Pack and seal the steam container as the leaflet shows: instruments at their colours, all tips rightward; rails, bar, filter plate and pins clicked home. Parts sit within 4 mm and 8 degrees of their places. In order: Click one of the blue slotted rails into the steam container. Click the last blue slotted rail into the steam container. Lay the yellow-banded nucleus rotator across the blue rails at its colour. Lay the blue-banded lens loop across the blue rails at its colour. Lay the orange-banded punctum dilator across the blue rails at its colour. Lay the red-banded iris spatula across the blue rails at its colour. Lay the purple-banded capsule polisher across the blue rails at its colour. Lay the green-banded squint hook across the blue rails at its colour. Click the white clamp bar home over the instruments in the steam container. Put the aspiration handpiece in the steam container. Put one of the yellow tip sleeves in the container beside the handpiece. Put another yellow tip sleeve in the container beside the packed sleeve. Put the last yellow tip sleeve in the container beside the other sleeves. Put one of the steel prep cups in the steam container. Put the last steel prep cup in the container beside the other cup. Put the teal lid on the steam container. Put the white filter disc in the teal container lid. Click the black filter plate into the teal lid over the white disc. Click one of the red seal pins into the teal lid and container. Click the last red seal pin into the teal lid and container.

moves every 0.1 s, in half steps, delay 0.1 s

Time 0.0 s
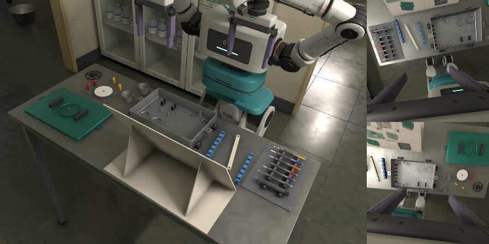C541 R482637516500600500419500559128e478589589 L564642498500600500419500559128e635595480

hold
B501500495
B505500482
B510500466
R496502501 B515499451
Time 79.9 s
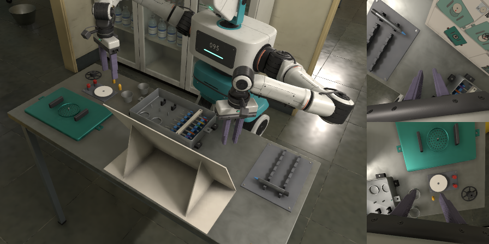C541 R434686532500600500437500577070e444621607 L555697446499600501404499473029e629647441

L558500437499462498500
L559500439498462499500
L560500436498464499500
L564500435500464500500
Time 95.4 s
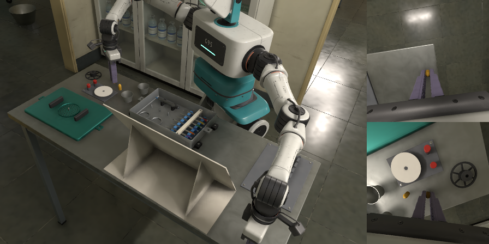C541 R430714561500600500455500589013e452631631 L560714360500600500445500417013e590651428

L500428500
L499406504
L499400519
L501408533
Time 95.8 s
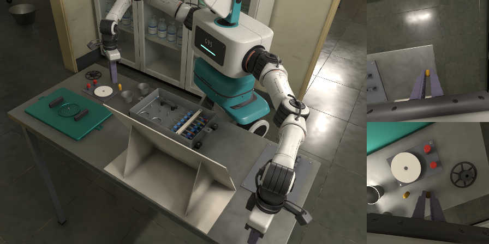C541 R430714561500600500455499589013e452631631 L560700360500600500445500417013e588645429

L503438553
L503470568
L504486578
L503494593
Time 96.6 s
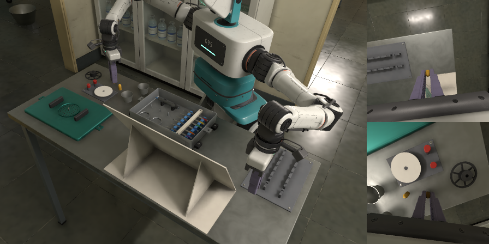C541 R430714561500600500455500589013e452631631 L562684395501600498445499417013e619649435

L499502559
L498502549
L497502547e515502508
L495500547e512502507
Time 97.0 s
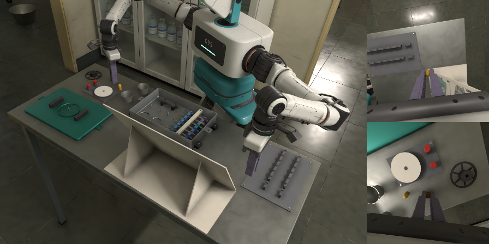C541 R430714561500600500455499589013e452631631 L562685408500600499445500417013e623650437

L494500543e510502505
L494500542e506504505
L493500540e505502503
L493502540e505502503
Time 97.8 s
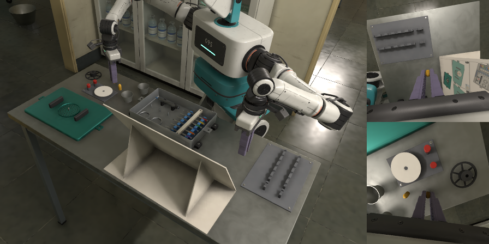C541 R430714561500600501455499589013e452631631 L558685429500600499445500417013e625651438

Re500500500 L458498598502500501500e480440497
L449500596e472424496
L437496612
L429494625
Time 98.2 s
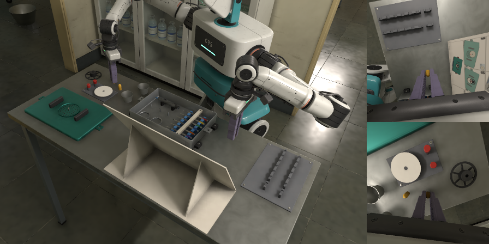C541 R430714561500600501455499589013e452631631 L551685446500600500444500417013e620646436

L430498608
L428502588
L423500577e404426514
L418498574e399432524
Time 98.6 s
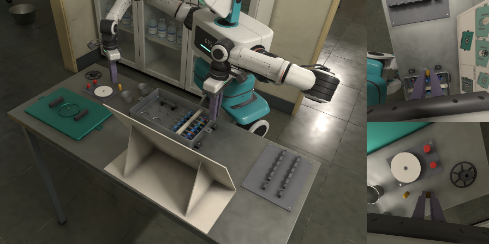C541 R430714561500600501455499589013e452631631 L536685470501600499445500416013e602622436

L415500573e396444529
L413500572e393456534
L412500570e395466540
L412500570e399474545
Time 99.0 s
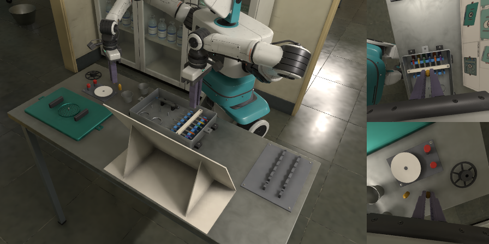C541 R430714561500600501455499589013e452631631 L519685486501600499445500416013e579608443

L416510567
L422534561
L435560548
L461584530
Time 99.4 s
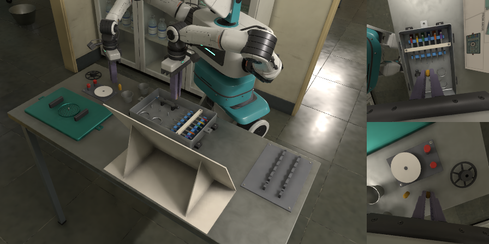C541 R430714562500600500455499589013e452630631 L501688500501600499445500416013e557605454

L482590516e456528507
L493572506
L497544503
L499520502
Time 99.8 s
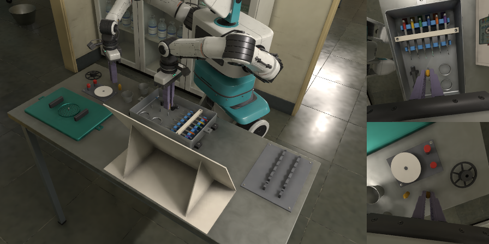C541 R430714561500600500455500589013e452630631 L496705504501600500445500416013e546610456

hold
hold
L499510498
L499522498
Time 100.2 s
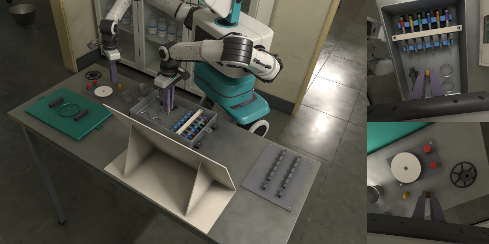C541 R430714561500600500455500589013e452630631 L496708505500600500445500416013e546611456

L499528498
L500524500
L500514500
hold
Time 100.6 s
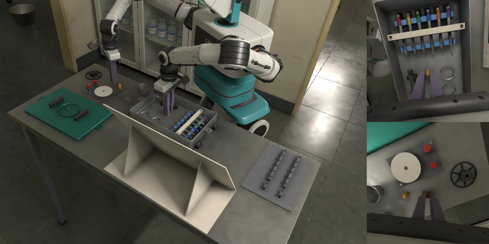C541 R430714561500600500455500589013e452630631 L496713504500600500445500417013e544614456

hold
L500502500500500500510
hold
hold
hold
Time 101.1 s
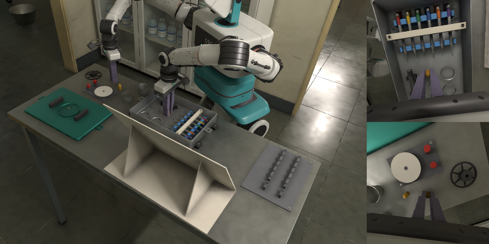C541 R430714561500600500455500589013e452630631 L496713504500600500445500417021e544614456

R500496500 L500496500
R500480500 L500480500
R505460496 L499458498
R520434484 L507430489
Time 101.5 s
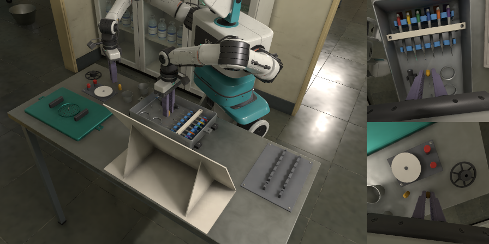C541 R430713561500600500455500589013e452630631 L496712504500600500445500417023e544613456

R536420468e509460483 L518412478
R555428452e509456466 L538424451
R569450438499500498500e505460453 L554450430e588492459
R580472431e504466443 L563476417e595506455
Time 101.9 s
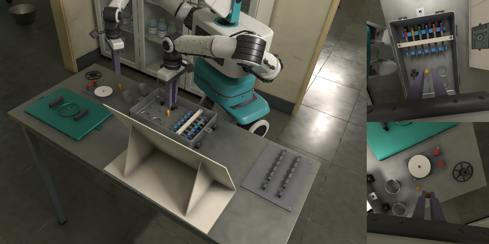C541 R438697555499600500455500589013e454622628 L500695499499600500445500417023e556608451

R583486427e503470434 L566492412e596520453
R585496427e504476430 L569500411e598532456
R585500427e507478425 L569500409e600540464
R583500427e512480421 L567502411e598546471
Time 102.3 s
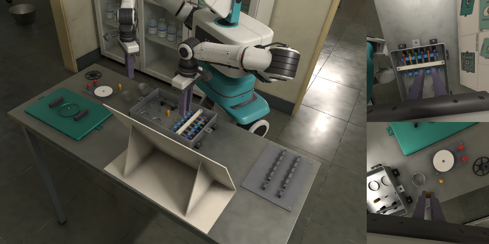C541 R455693539500600500455500589013e455615613 L514692479499600501445500417023e578612441

R583502427e517482418 L567500411e596552478
R583508427e521488415 L569500409e592556485
R581518428e522494414 L569500409
R572538435e522504418 L567500409
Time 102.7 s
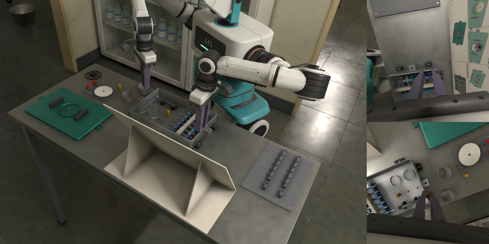C541 R474694523500600501455499589013e459611594 L529692460499600501445500417023e601624435

R561556446 L567500409e569576500
R538556466 L567502409
R514544485 L564502412
R503524497 L551500433
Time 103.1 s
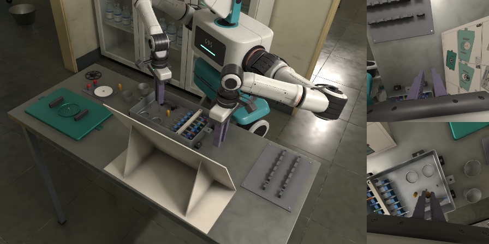C541 R487704511500600501455499589013e463614578 L543692440499600501445500417023e617641435

L534500454
L518500476
hold
L499500498
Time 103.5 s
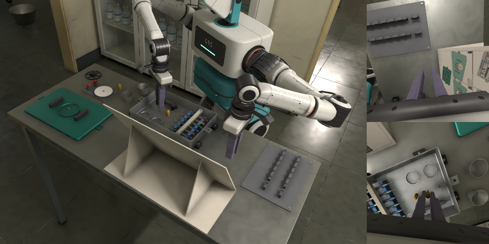C541 R487707510500600500455500589013e462615577 L551692429499600501445500417023e623647437

hold
R500500500
hold
R500506500
R500518500
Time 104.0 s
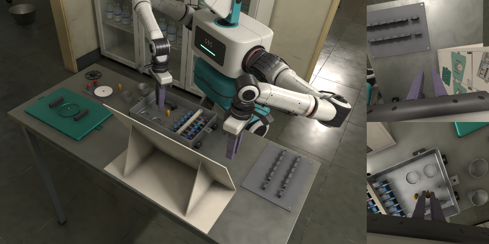C541 R487707510500600500455500589013e462615577 L551692429500600500445500417023e622647437

R500526500
R500528500
R500520500
R500508500
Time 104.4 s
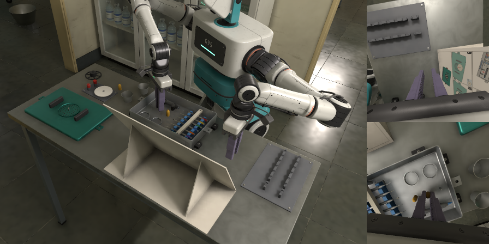C541 R487712510500600500455500589013e461617576 L551692429500600500445500417023e622647437

R500502500
hold
hold
R500500500500500500510
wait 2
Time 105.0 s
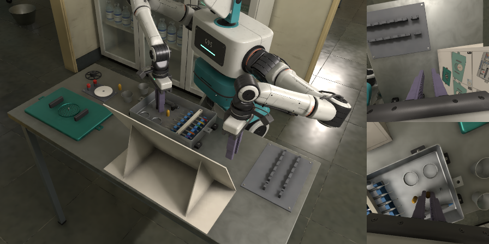C541 R487713510500600500455500589013e461618575 L551692429500600500445500417023e622647437

hold
hold
hold
R500490500
R500470500
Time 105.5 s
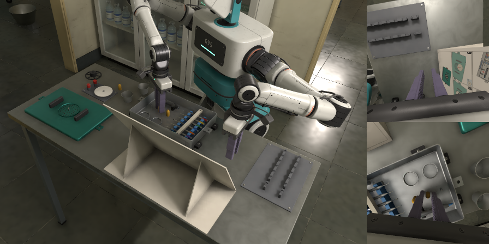C541 R487713510500600500455500589023e461618575 L551692429500600500445500417023e622647437

R495444504500502500515
R488418510500504500500e507462531
R468420524500510500500e502464548
R438448545500518500500e487480569
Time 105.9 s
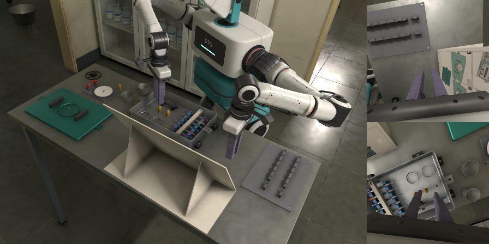C541 R485699512500600499457501590038e462613580 L551691429500600500445500417023e622647437

R420476561502524499500e478496580
R414492567502526499500e478504582
R414500569500528500500e480510579
R412500570500528500500e483512578
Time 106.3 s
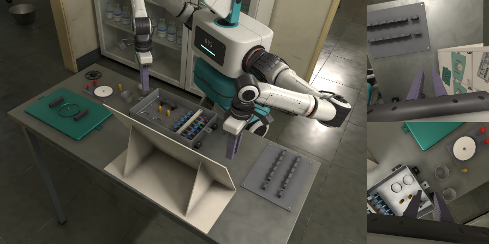C541 R468694526500600499474501597038e459611597 L551692429500600500445500417023e622647437

R412500568502526501500e488514570
R412502568502526501500e492516565
R417514564502526501500e494520558
R423534558501524502500e491526548
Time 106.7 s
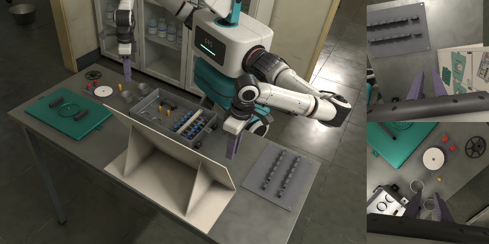C541 R449695541500600499495501600038e456614613 L551692429500600500445500417023e622647437

R445546541500518500500e490526530
R474548518
R495536504
R502516499501500502500
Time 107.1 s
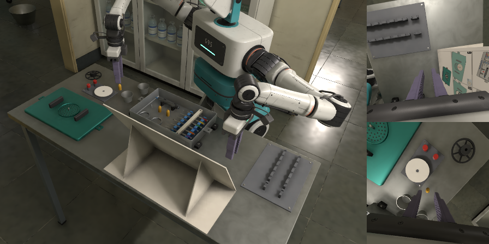C541 R439704548501600499506501600038e454620621 L551692429500600500445500417023e622647437

hold
hold
hold
R498518499e493514498
R498534499e487530498
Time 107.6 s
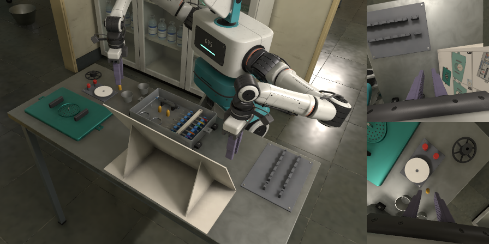C541 R439705548500600500506500600038e453620620 L551692429500600500445500417023e622647437

R498540501e487530498
R500536500500500500462
R500524500
R500510500
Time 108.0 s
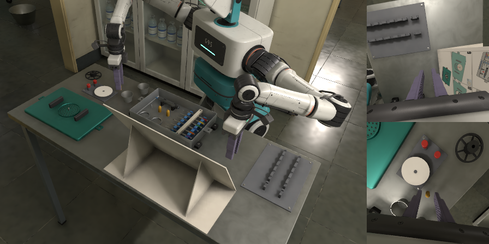C541 R439713548500600500506500600038e451626620 L551691429500600500445500417023e622647437

hold
R500500500
hold
hold
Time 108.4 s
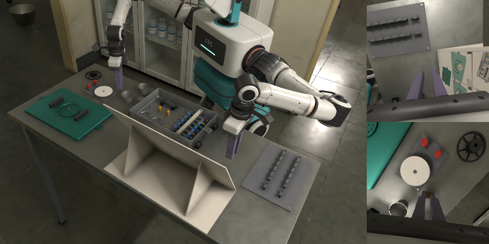C541 R439714548500600500506500600013e451626620 L551692429500600500445500417023e622647437

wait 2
R500482500
R500460500
R502432499
R507412496
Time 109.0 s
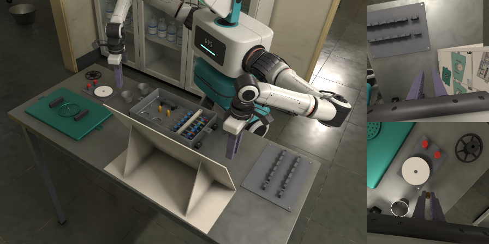C541 R439710548500600500506500600012e451625621 L551692429500600500445500417023e622647437

R518404484e518458490
R534412473e520454477
R554440457e516462462
R571470444e511470447
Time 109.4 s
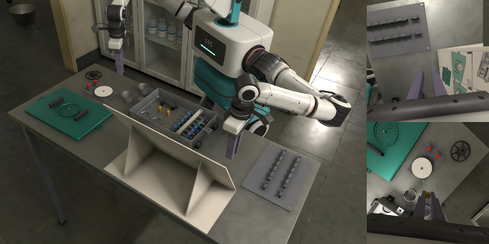C541 R443690545500600500506500600012e455617619 L551692429500600500445500417023e622647437

R579488435e511474438
R581498434e512478434
R581502434e515482431
R581504434e519486430
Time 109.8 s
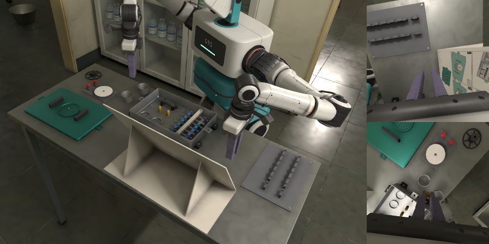C541 R459686531499600501506500600012e458610606 L551691429500600500445500417023e622647437

R575522438e517494430
R566544447e512504434
R540570467e500518452
R515588487e491528469
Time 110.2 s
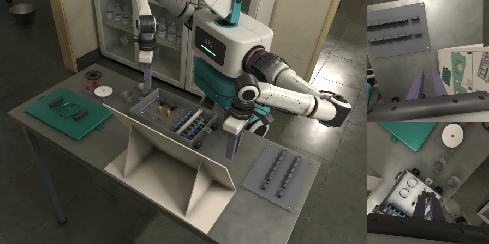C541 R476691518500600501506499600012e461609590 L551691429500600500445500417023e622647437

R503574497
R500548500
R501524502
hold
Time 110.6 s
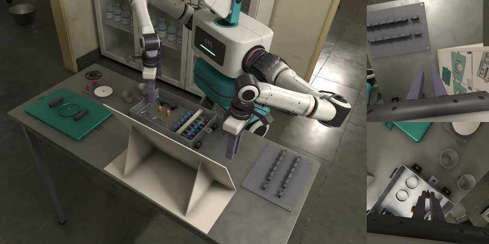C541 R478707516500600500506500600012e459614584 L551692429500600500445500417023e622647437

hold
hold
R500510500
R499522498
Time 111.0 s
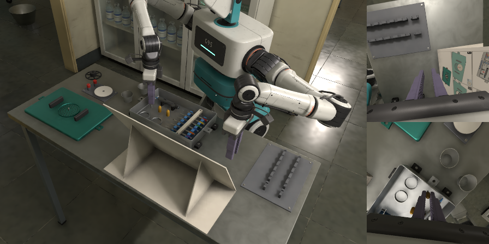C541 R478708516500600500506500600012e459614584 L551692429500600500445500417023e622647437

R500528500
R498526501
R500516500
hold
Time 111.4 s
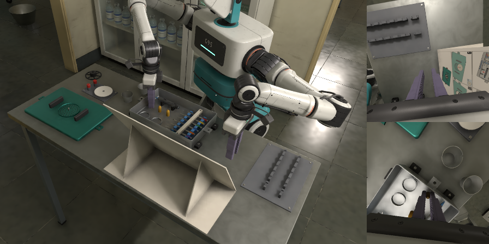C541 R478713516500600500506500600012e458617583 L551692429500600500445500417023e622647437

hold
hold
R500500500500500500511
hold
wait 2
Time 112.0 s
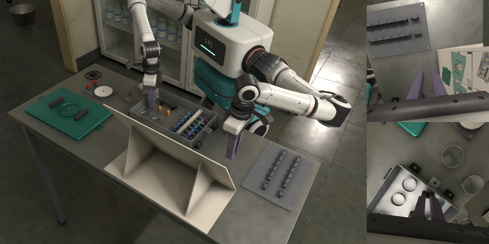C541 R478713516500600500506500600019e458617583 L551692429500600500445500417023e622647437

hold
hold
R500490500
R500472500
R498444501
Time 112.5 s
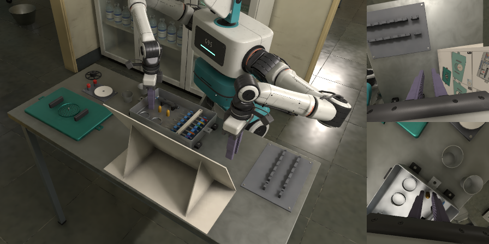C541 R478713516500600500506500600023e458617583 L551692429500600500445500417023e622647437

R498416501e513464523
R487404506500502500540e515462529
R467412516500504500540e505474538
R456438519502512499540e501486537
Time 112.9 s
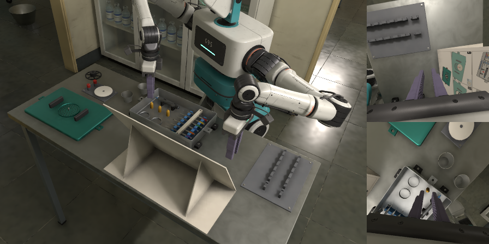C541 R477696517500600500506501600023e461610588 L551691429500600500445500417023e622647437

R458470519502524499540e500492527
R458490519500534500540e497496524
R449496524500538500525e495498526
R440506528500538500500
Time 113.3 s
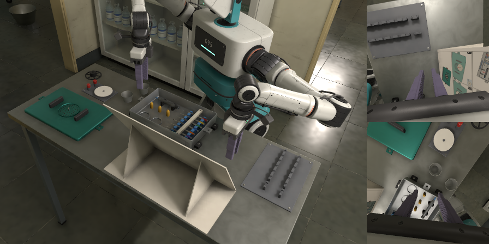C541 R467687521500600500523500597063e461608595 L551691429500600500445500417023e622647437

R432518531500538500500
R439538526500534500500
R456562519501524502500
R476570511501514502500
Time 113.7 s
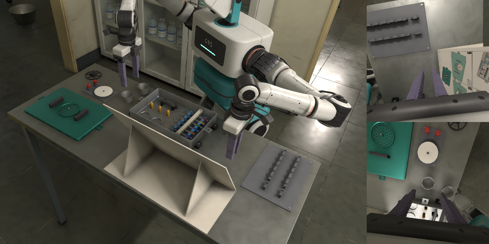C541 R454691527501600499549500587074e458611602 L551691429500600500445500417023e622647437

R490558503
R498536501500502500500e497508490
R500516500
hold
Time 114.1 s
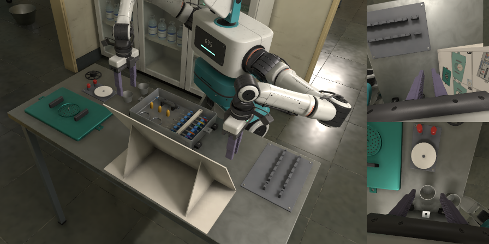C541 R450704529500600500555500583074e455615601 L551692429500600500445500417023e622647437

hold
R500514500
R499528498
R499534498
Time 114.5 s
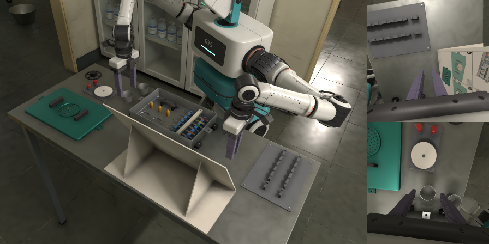C541 R450705529500600500555500584074e455615601 L551691429500600500445500417023e622647437

R500530500500500500460
R500520500500500500460
R500508500500500500460
R500502500
